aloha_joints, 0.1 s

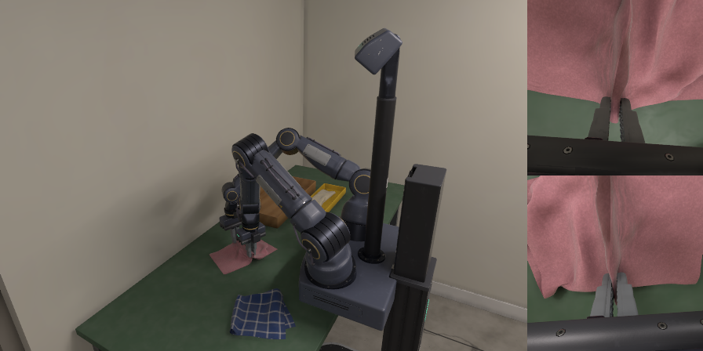R joints -8 71 15 71 -42 54 -112, 548 -20 45, -4 1 -100, 41 91 0, 4. L joints -22 58 -2 103 -37 28 30, 436 31 46, 4 -2 -100, -41 -91 0, 11. Torso joints 584. Base. Camera -254 1048 922, 48 -78 -40, -86 -51 -4
[-0.383, 1.018, -0.039, 1.796, -0.653, 0.494, 0.530, 0.10, -0.135, 1.231, 0.268, 1.243, -0.729, 0.950, -1.951, 0.04, 0.584, 0.000, 0.000, 0.000]

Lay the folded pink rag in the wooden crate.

[-0.383, 0.993, -0.029, 1.803, -0.643, 0.516, 0.522, 0.05, -0.137, 1.214, 0.275, 1.244, -0.721, 0.969, -1.956, 0.05, 0.584, 0.000, 0.000, 0.000]
